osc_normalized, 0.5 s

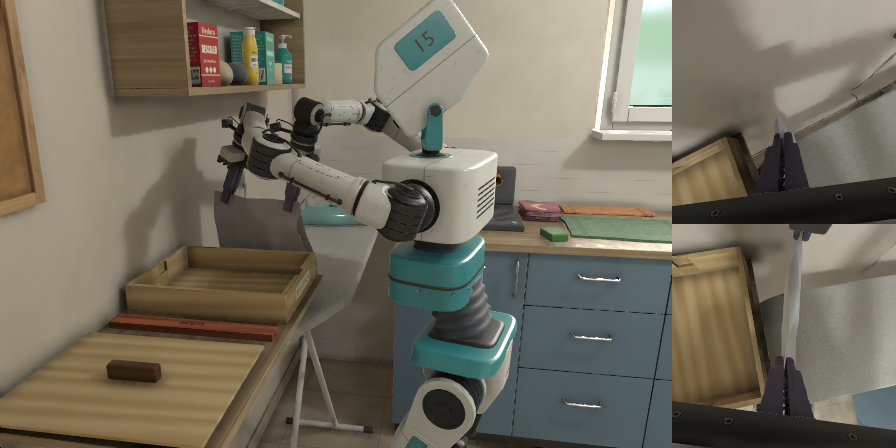R 434 63 1125, 26 0 -97, -2 -100 0, 3. L 651 59 1125, 43 -1 -90, -2 -100 0, 3. Base. Camera -325 1204 1450, 46 -85 -27, -88 -47 -1

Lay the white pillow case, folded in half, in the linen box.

[0.002, 0.006, -0.001, -0.001, 0.001, 0.012, 1.00, 0.001, 0.003, 0.000, 0.005, -0.002, 0.006, 0.99, 0.021, 0.001, 0.414]
